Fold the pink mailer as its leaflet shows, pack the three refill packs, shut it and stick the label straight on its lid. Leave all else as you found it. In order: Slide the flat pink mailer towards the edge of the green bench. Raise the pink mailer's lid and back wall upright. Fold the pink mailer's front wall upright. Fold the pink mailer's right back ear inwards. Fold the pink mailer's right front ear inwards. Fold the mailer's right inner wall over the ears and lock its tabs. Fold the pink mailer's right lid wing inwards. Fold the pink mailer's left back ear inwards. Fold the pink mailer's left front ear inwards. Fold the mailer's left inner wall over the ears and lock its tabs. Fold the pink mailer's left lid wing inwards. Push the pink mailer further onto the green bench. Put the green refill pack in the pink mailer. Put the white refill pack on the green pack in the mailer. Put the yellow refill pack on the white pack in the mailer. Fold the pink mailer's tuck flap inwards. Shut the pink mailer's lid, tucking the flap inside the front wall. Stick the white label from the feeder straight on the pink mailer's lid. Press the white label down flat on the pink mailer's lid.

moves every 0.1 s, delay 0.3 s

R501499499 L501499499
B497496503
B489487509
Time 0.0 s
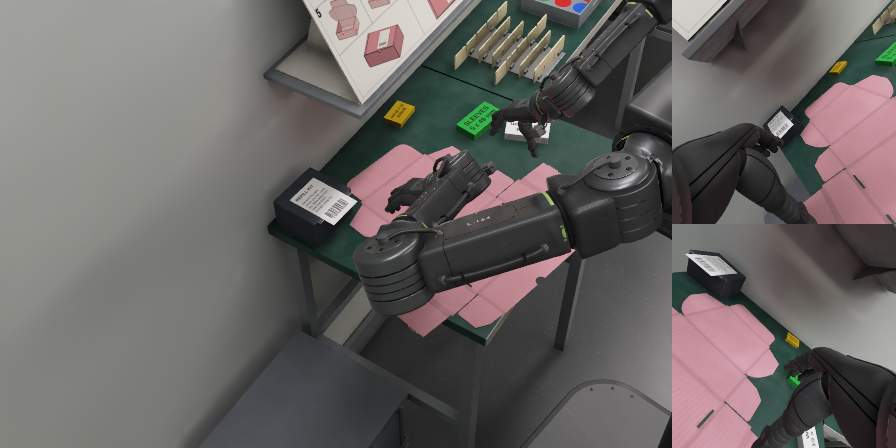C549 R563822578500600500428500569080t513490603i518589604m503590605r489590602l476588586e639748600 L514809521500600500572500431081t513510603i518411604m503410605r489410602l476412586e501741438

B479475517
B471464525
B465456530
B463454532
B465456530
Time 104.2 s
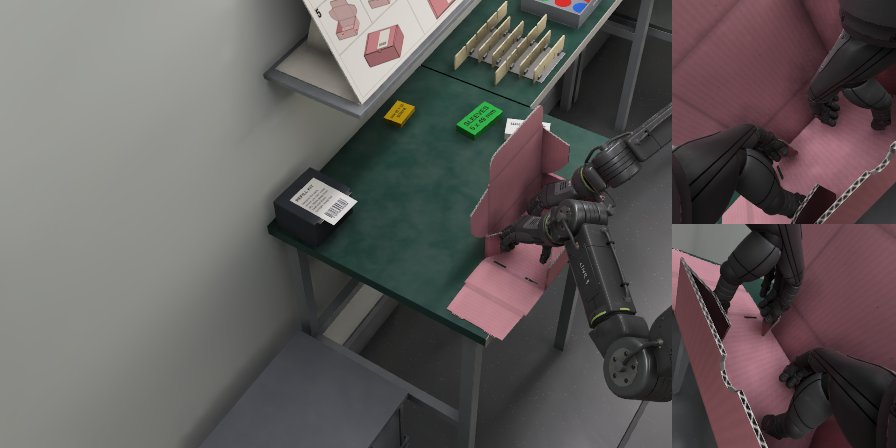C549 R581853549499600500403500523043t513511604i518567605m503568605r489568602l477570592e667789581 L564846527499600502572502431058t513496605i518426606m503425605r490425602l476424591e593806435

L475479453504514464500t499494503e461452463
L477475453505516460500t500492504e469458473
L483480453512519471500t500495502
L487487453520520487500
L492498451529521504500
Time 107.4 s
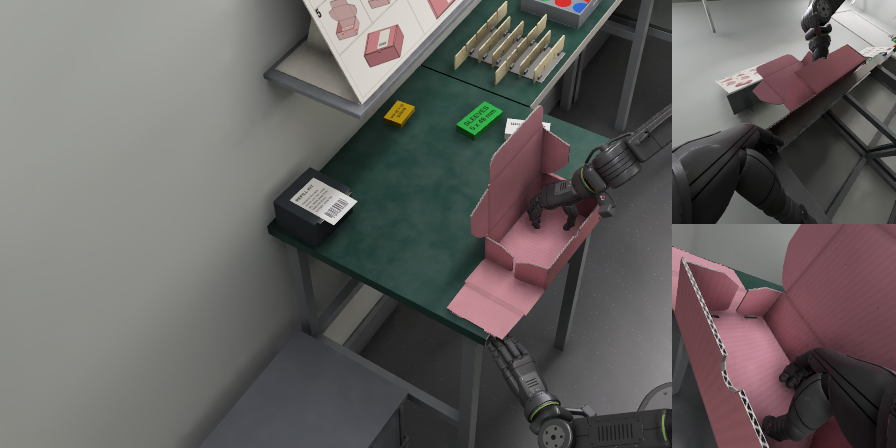C549 R581853549499600500403499523044t512511604i518567605m504567605r489568602l477570592e667789581 L554872482473567569525574438081t513511603i518410604m503410605r490411602l477413586e623814422

hold
Rt497500501 Lr498496499
hold
Rt497499500 Lr498495499
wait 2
Rm500500501
hold
Lr498495499
Rt498498500 L500495501t500490502i500508502m500505500r499502500l500504502
L500483500500501500500t500485502i500514502m500510500r500509500l500508504e506497486
L499472500501503500500t500484501i500514501m500512500r500511499l500510505e505494480
L494466503504506501500t500489500i500510500m500511500r500510499l500512503e495494482
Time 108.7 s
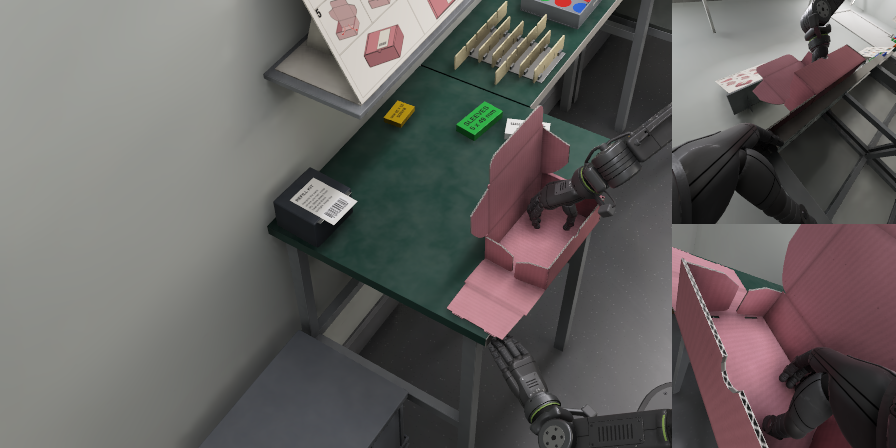C549 R581853549500600500403500523043t512511605i518567605m503568605r489568602l477570592e666789581 L554872482473567569525574438081t513511603i518410604m503410605r490411603l477413586e623814422

Rm501501501 L488464508506510501500t500490500i500509500m500512500r500511500l500511501
L485465511506512501500t500489500i500510500m500512500r500512500l500511500
Rt499498500 L486465514503513501500t500494500i500510500m500511500r500512500l500504500
L491464516501514501500t500497500i500504500m500505500r500505500l500503500
L496462518500515501500t500498499i500503499r500505500
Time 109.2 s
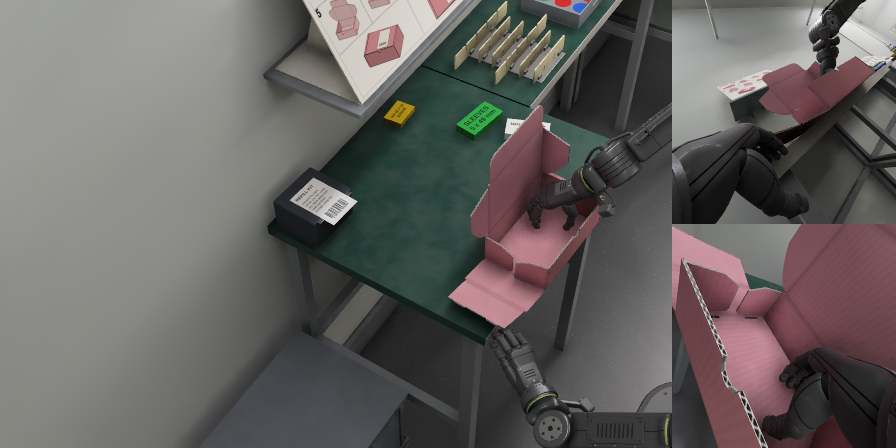C549 R581853549500600500403500522043t512511604i518567605m503568605r489568602l477570592e666789581 L552862483477564573521577439052t513492605i518428606m503427606r489425602l477430592e623812416

L499463520499515501500t501485497i500508498m500504499
Rm500501501 L501466522498516501500t502476493i499513497m500507498
L503468525496517501500t500502501i500497501m500501500e470488495
L504470528494519501500i500491502
L506473532492521501500i501488502
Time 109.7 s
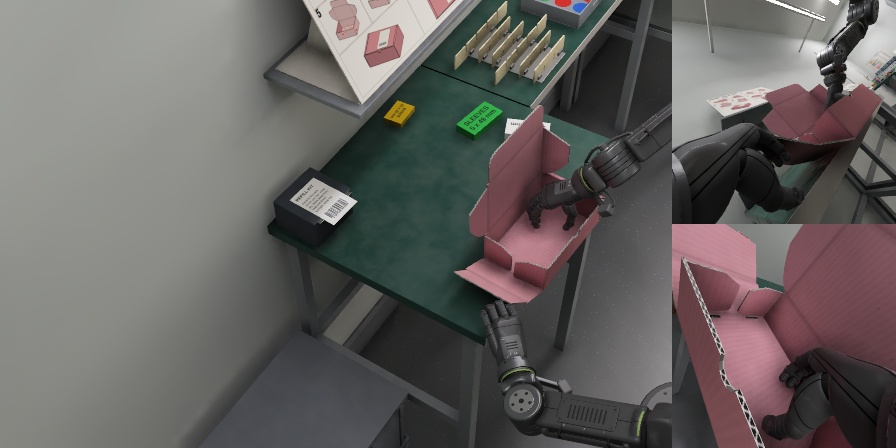C549 R581853549500600500403500523044t513511604i518568605m504568605r489568602l477570592e667789581 L549846489492562578507578438030t513481604i518441605m503437605r489437602l477436592e613808413

L508476534490521502500i500493500
Ri500500501 L510481536489521502500i500495500
L512486537488521503500
L514490538487521504500
Rm500502501 L515495535486521506500i500499500
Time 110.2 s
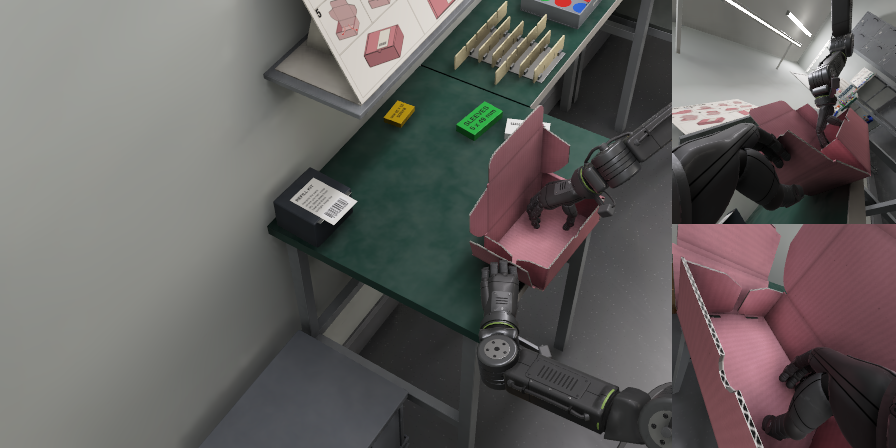C549 R580853549500600500403500522044t512511604i518568605m503567605r489568602l477570592e667789581 L551834501512569571488572432032t513483605i518437606m503439605r489438602l477436592e599803414

L515501528484520507500
L513508520483519509500i500501500e470482524
Rm501502501 L508515512481516511500e472480519
L505520508480511513500
Rt499497501 L505520508480506514500
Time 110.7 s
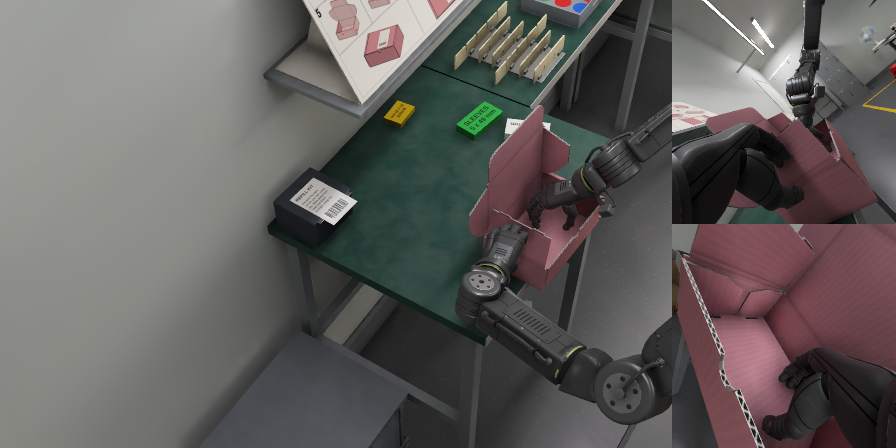C549 R581853549499600500403499522043t512511604i517567606m503567605r489568602l477570592e667789581 L557831515526583550461556427034t513483605i517436605m503439605r489438602l477436592e585799425

L506518509482502513500i501500500
Ri500500499 L507516509485501511500i501503499
L507515509488500509500i500502500m500499501
L507515509491500507500
L507516508493500506500m500500501
